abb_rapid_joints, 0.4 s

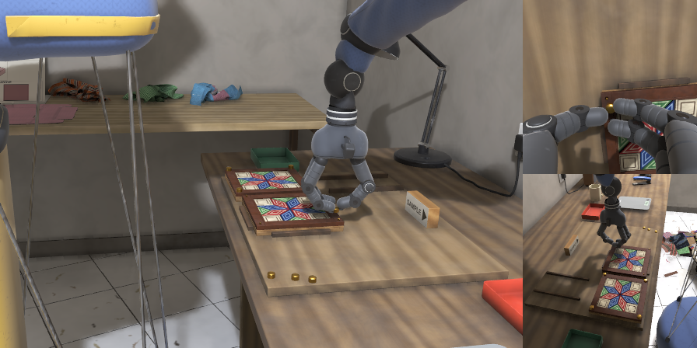R joints 76 21 -115 110 -66 -22 15, 545 -13 61, 0 0 -100, -95 30 0, 2, tips 0 -14 159, 15 14 160, -15 8 159. Torso joints 880. Camera 3 -1044 497, 33 89 -30, 94 -34 3
MoveAbsJ [76.0,20.6,-114.7,109.6,-66.4,-22.1,14.7], vmax, fine, tool0;
g_MoveTo 2.5;
Set_thumb [0.0,-14.0,158.5];
Set_index [15.2,13.6,160.5];
Set_middle [-15.2,8.4,159.0];
Set_torso [879.7];

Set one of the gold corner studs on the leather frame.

MoveAbsJ [75.6,21.2,-114.9,109.0,-65.7,-22.3,13.3], vmax, fine, tool0;
g_MoveTo 0.0;
Set_thumb [0.0,-10.8,156.9];
Set_index [15.2,9.6,158.5];
